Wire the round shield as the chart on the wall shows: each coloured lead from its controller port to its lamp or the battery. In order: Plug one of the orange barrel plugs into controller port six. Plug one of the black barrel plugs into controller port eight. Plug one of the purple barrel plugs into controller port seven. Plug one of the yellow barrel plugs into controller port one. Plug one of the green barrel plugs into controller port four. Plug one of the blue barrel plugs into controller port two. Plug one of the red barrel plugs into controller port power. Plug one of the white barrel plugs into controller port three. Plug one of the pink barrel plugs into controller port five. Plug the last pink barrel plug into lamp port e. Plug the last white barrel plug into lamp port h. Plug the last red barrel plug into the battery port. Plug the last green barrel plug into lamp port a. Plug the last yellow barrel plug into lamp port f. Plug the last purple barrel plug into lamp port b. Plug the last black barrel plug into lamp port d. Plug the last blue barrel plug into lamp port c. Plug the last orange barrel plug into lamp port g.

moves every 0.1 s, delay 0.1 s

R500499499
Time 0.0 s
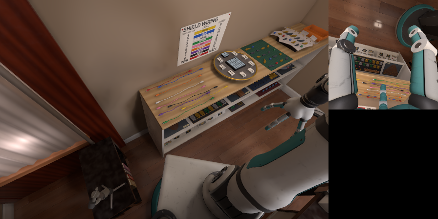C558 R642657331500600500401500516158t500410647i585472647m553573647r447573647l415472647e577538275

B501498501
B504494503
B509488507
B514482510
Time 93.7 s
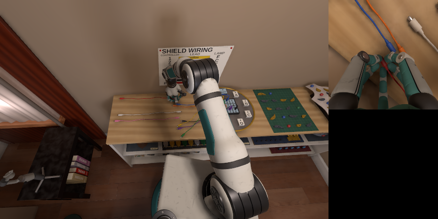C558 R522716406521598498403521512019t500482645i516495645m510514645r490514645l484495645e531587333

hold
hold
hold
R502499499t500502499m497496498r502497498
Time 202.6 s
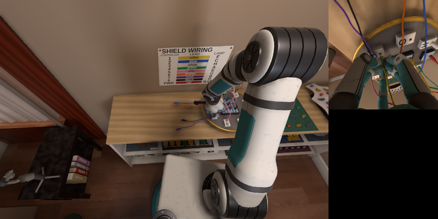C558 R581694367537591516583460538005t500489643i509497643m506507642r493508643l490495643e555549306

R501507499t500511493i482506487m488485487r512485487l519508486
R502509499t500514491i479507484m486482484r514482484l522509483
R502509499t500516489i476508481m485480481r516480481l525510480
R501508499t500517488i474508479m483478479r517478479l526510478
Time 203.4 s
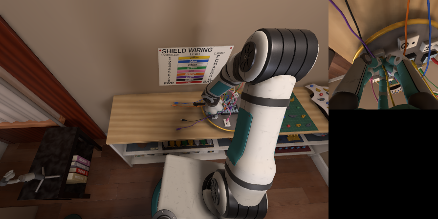C558 R581697368537591516583459537004t500490642i509497642m506508643r493509643l490496643e555550309

R502503499t500515490i476508481m485479480r516479480l525509480
R502500499t500508495i485505490m490486489r511486489l516506489
Rt500496501i501500500m500500499r501500499l500501499
Rt500489504i511497504m506509504r495508503l491498503
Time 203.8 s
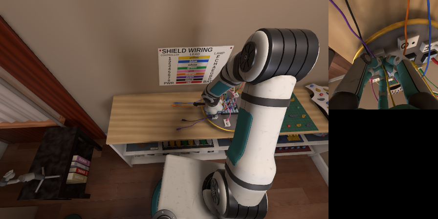C558 R581697367537591516583459538005t500490642i509496643m506508643r493508643l490495643e555550308

Rt500488504i512497504m507511504r495509504l490498503
Rt500490504i512497504m507511505r494510504l489498504
Rt500497501i505499502m503505502r497505502l495499502
R500498498t500499500i502499500m501502500l497499500
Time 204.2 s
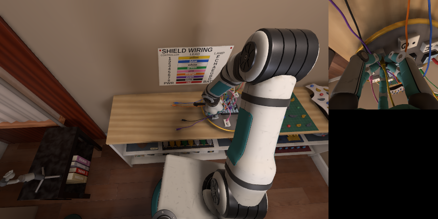C558 R581697367537591516583460538026t500478647i519494646m512517646r488516646l481494646e555550308

R496497497t500499500i501499500l499500500
R490496494t500499500
R479495490t500498500i502499500m501502500r499502500l498499500
R471495486m501501500r499501500
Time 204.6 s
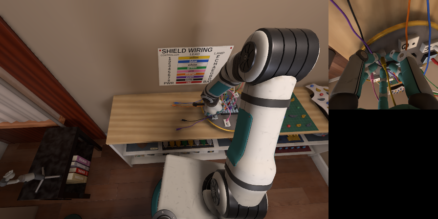C558 R579696366537591516583460538030t500477647i522493647m513518646r487518647l478493647e554550307

R469496485t500498500i502500500m502502500r498502500l498499500
R473497486
R484497491i501500500m501501500
hold
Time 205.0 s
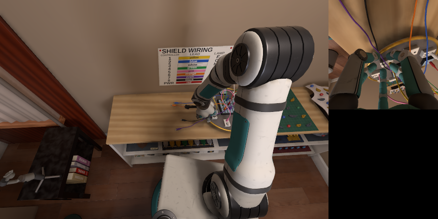C558 R566695361538591516583459538034t500475647i524492647m515520646r485520647l476492647e548547304

hold
hold
hold
hold
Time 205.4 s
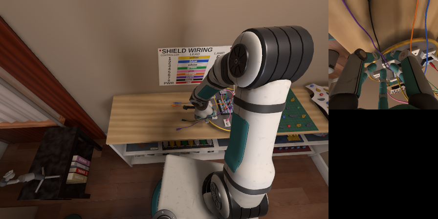C558 R565694360537591516583459538035t500475647i524492647m515521646r485521647l476492647e547547303

R500476499499500503500
R501453499498500506500
R502443499497500507500
R502443499497500507500
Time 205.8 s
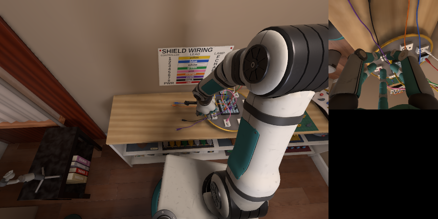C558 R565682360532594514585465538035t500475647i524492647m515521646r485521647l476492647e549542294

R501443500497500507500
R501445500497500507500t500501500i499500500m499499500r501499500l501501500
R500452499496500507500t500503499i496501498m498497499r503496498l504501498
R499462499497501506500t500507497i491503496m495493496r506492495l509503496
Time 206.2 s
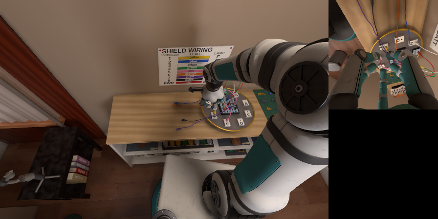C558 R564658360523597511588475540034t500475647i524492647m515520646r485520647l476492647e552534276

R495485498498501505500t500503500i498501500m499498500r502498500l502501500
R491508496498501505500t500502499i497501499m498497499r502497499l503501499
R484529494497502507500t500507497i490503495m493491495r507491495l510503495
R478541492497503509500t500499501i501500501m500501501r499501501l499500501
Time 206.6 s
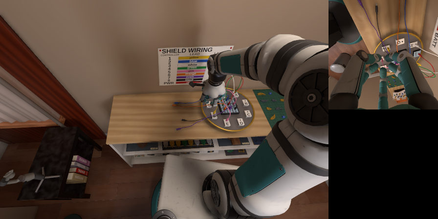C558 R561656359515599507591484539024t500480645i519494645m512516645r489516645l481494645e553533272

R476546490497504509500t500502499i497501499m498498499r502498499l503501499
R475546490497504510500t500495503i506498504m504505504r496506504l493498504
R475546490497503510500
R475546490497503510500
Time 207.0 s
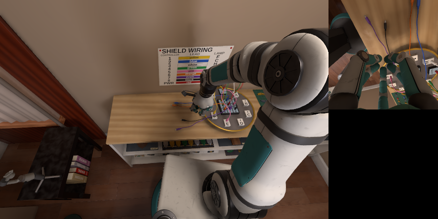C558 R549676355501600501594499535021t500480646i517495645m511515645r490514645l483494645e552537284

R475546490497503510500i502499501
R476545491497503510500
R476543491497503510500
R478538492498503509500
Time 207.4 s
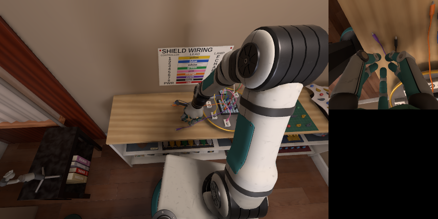C558 R538696351487599496595513530026t500478647i520494646m512517646r488517646l480494646e550545300

R487523494499502506500
hold
hold
hold
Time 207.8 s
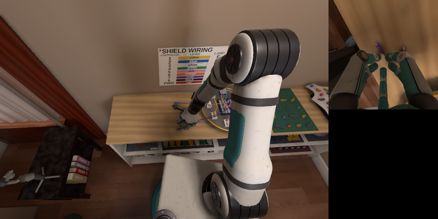C558 R533704349481598494594520527026t500478647i520493646m512517646r488517646l480494646e549551309

R491515497
R483530495
R486529496
R495518498
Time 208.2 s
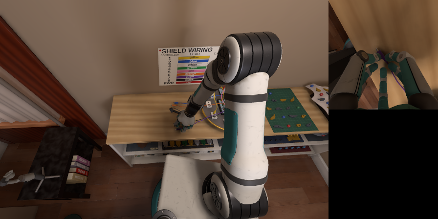C558 R528713348481598494594520527026t500478647i520493646m512517646r488517646l480494646e546555314

R497508497
R494502496t500502500i499501500m499499500r501499500l501500500
R494502496t500500501m499499499
R496502497t500501499i494502497m496495497r503495497l506502497
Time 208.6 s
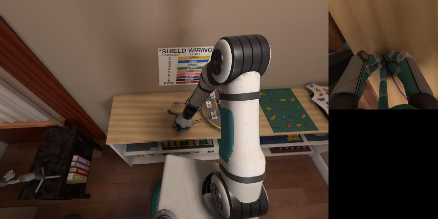C558 R526716348480598494594521527023t500482645i520494646m512516646r488516646l480494646e544559317

R497501498t500501500i493502497m496494497r504494497l507502497
R497501498
Rt500501500
hold
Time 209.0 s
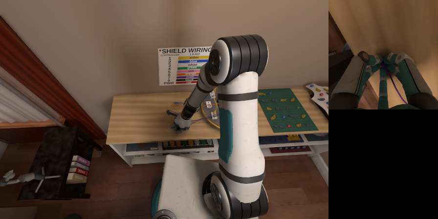C558 R524716348480598494594520527016t500484644i513496644m509513644r490513645l486495644e543559317

hold
R500499498t500501500i499500499m498497498l501501499
R500496498
R500489498
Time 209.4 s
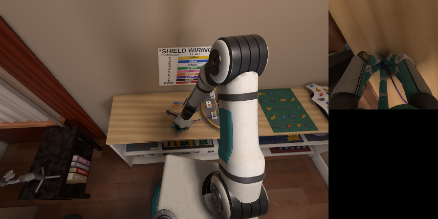C558 R524716347480598494594520527016t500484645i512496643m509512644r491513645l487496643e542559317

R501480498t500503499i499500500m497497499r502496498l502500500
R501471498i498501499m497497498r503496497l503501499
R501467499t500503499i496502499m496496498r504495497l504501499
R501478499t500503499i495502498m495495497r505495497l505502498
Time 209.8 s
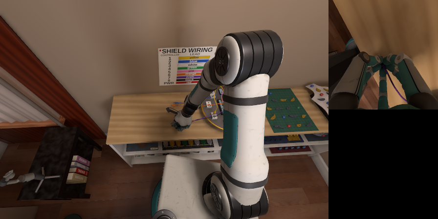C558 R524706347480598495594520527012t500486644i511496643m508510644r491511644l488496643e543553311

R501492499t500504498i494502497m495494496r505494496l506503497
R501499500t500505497i493502496m494493495r506493495l507503495
Rt500505497i492503495m494493495l508504495
Rt500505497i491503495m493492494r507492494l509504494
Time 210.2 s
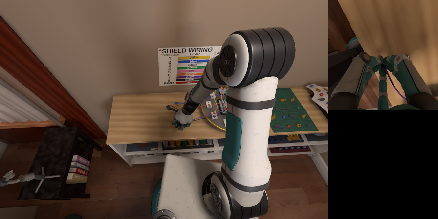C558 R524703347481598494594520527009t500487644i510496643m508509644r492510644l489496643e544550306

Rt500506497i490504494m492491493r508491493l510504494
Rt500507496i489504493m492490492r508490492l511504493
Ri488504492m491490492r509490492l512505492
R508491501501494501500t500507495i487504491m491489490r509489491l513505491
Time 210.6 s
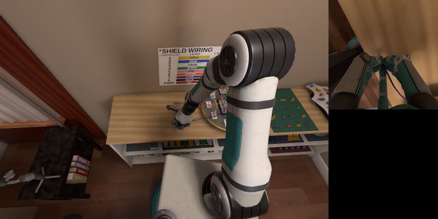C558 R524703347480598494594520527008t500487643i510496643m508509643r492509643l489496643e544550307

R524476504505482501500t500508495i486505490m490488490r510488490l514506490
R537464506508473501500t500509495i485505490m489487489r511487490l515506490
R541460507508470501500t500509495i485505489m489487489r511487489l516507489
R540460507508469500500i483506488m488486488r512486488l516507488
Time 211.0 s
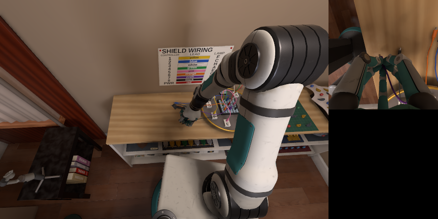C558 R535692349480598497582518555007t500488643i510496643m507508643r492509643l490496643e550545300

R539460508508469500500t500510494i482506487m488485487l517508487
R540460508507469500500t500511493i481506486m487485486r513485486l518508486
R542462508507469500500i481506485m486484485r514484485l519508484
R545466508508469499500t500512492i480507484m486483484r514483484l520508483
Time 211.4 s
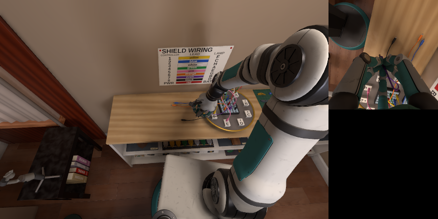C558 R552675353480598499548510587007t500488643i509497642m507508643r492509643l490497643e556538287

R549473509508469499500i479507483m485482483r515483484l521509483
R552479510508469499500t500513491i478507482m485482482r515482483l522509482
R554483511508469498500i477507481m484481481r516481482
R554483511508469498500t500514490m483480480r516480481l523509480
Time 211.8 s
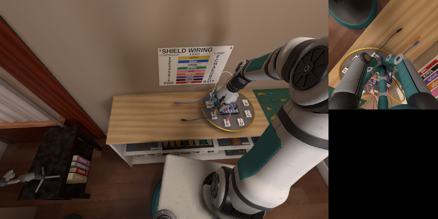C558 R573664358481598503504498600006t500489643i509497642m507508643r493509643l490497642e561537282

R553483510507469498500t500515490i476508479r517480480l524510479
R553484510507469498500i475508479m483480479
R553484510508469498500t500517489i476508480m483479479r517478479l525508480
R553484511508470498500
